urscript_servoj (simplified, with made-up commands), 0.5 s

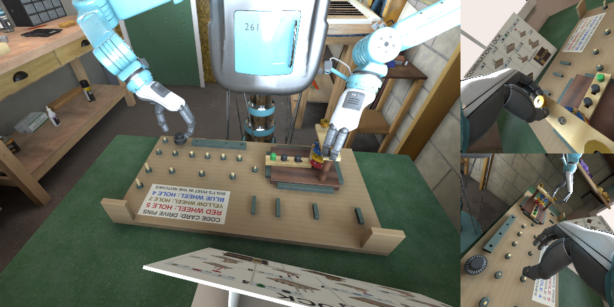R joints 70 61 -78 104 103 -55 -48, 436 -222 940, 0 0 -100, 18 98 0, 52, tips 15 13 124, 24 80 125, 7 80 125. L joints 99 51 -115 117 46 -48 65, 481 177 946, -1 1 -100, -93 37 1, 29, tips 15 -25 124, 24 -69 125, 7 -70 125. Torso joints 346. Base. Camera 925 5 1306, -74 -12 -66, -14 99 -3
right: servoj([1.2262, 1.0732, -1.3687, 1.8135, 1.7932, -0.9522, -0.8381])
right: rq_move(116)
right: set_thumb([0.015, 0.013, 0.124])
right: set_index([0.024, 0.080, 0.125])
right: set_middle([0.007, 0.080, 0.125])
left: servoj([1.7214, 0.8848, -2.0007, 2.0470, 0.7997, -0.8395, 1.1335])
left: rq_move(177)
left: set_thumb([0.015, -0.025, 0.124])
left: set_index([0.024, -0.069, 0.125])
left: set_middle([0.007, -0.070, 0.125])
set_torso([0.346])
set_base([0.000, 0.000, 0.0000])

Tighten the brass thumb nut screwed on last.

right: servoj([1.2327, 1.0770, -1.3656, 1.8198, 1.7946, -0.9572, -0.8328])
right: set_thumb([0.015, 0.012, 0.124])
left: servoj([1.6055, 0.5909, -1.8374, 1.9740, 0.8338, -1.6435, 2.1087])
left: set_thumb([0.016, -0.025, 0.124])
set_torso([0.343])
